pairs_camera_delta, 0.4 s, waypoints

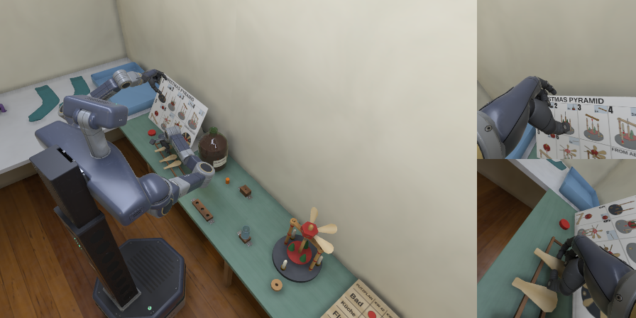R -412 -57 1758, -7 67 74, -54 -65 54, 15, tips 18 25 107, 18 66 108, 7 45 65, -10 42 58, -21 41 53. L -399 -388 1645, 47 41 78, -26 91 -32, 48, tips 15 -4 125, 15 -90 126, 6 -44 74, -10 -40 66, -21 -39 59. Base. Camera 1304, 6 -68 -73

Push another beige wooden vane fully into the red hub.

R: position x=+19 y=+1 z=-28 rotation rx=+0.7 ry=+3.2 rz=+2.0 grip=-15 thumb thumb_x=-1 thumb_y=+3 thumb_z=-2 index index_x=+1 index_y=-6 index_z=-2 middle middle_x=+0 middle_y=+0 middle_z=-1 ring ring_x=+0 ring_y=+0 ring_z=+0 little little_x=+0 little_y=+0 little_z=+0 | L: grip=+1 thumb thumb_x=+0 thumb_y=+0 thumb_z=+0 index index_x=+0 index_y=+0 index_z=+0 middle middle_x=+0 middle_y=+0 middle_z=+0 ring ring_x=+0 ring_y=+0 ring_z=+0 little little_x=+0 little_y=+0 little_z=+0 | base forward=+0 left=+0 turn_left=+0.0
